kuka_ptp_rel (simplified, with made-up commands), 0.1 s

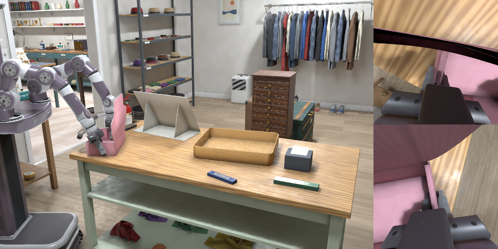R joints -12 19 76 57 -65 10 76, 513 -129 809, 43 -8 -90, -3 -100 7, 17. L joints -9 64 -8 97 -1 26 9, 506 119 812, 2 1 -100, -3 -100 -1, 13. Torso joints 706. Base. Camera 1036 -1930 1514, -3 95 -30, 100 3 -2

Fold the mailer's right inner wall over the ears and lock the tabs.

R: PTP_REL {A1 -0.01, A2 -0.10, A3 0.10, A4 0.00, A5 -0.05, A6 0.01, A7 0.06}
R: GRIP(12.9)
L: PTP_REL {A1 0.00, A2 -0.05, A3 0.02, A4 0.08, A5 0.00, A6 -0.06, A7 0.00}
L: GRIP(0.0)
